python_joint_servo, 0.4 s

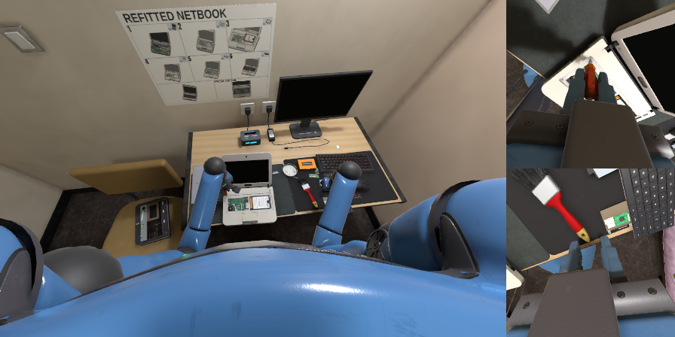R joints 29 -4 114 0 -110 -18, 361 -368 855, 0 0 -100, -18 -98 -1, 30. L joints -18 1 109 0 -110 58, 416 104 858, 0 -1 -100, 64 -76 1, 20. Torso joints 705. Base. Head -5 60. Camera 95 -6 1614, 50 -4 -87, -8 -100 0
right.servo_j([0.499, -0.078, 1.997, 0.005, -1.920, -0.313])
right.gripper.move(0.030)
left.servo_j([-0.314, 0.017, 1.902, 0.007, -1.917, 1.017])
left.gripper.move(0.020)
torso.move(0.705)
base.move(0.000, 0.000, 0.000)
head.move(-0.081, 1.051)

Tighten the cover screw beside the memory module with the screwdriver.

right.servo_j([0.497, -0.076, 1.996, 0.005, -1.921, -0.312])
left.servo_j([-0.316, 0.016, 1.891, 0.002, -1.907, 0.121])
left.gripper.move(0.000)
